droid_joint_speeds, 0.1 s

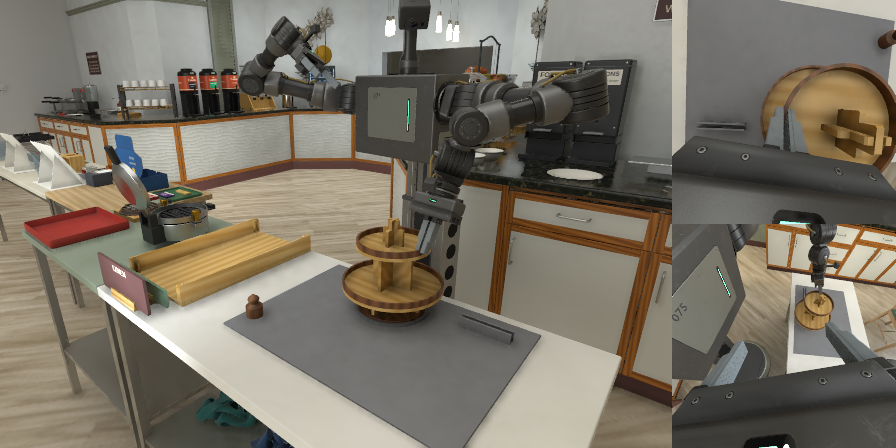R joints 102 43 -41 131 -65 39 -86, 330 -92 554, -10 78 -62, 89 34 29, 110. L joints 110 71 -122 123 -58 -20 -43, 486 436 193, 43 -1 -90, 1 -100 2, 4. Torso joints 792. Base. Camera 1197 986 561, -60 -73 -33, -77 64 -2

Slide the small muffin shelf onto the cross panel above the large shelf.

[0.00, 0.00, 0.00, 0.00, 0.00, 0.00, 0.00, 0.00, -0.02, -0.01, 0.00, 0.01, 0.02, -0.02, 0.01, 1.00, 0.000, 0.000, 0.000, 0.00]
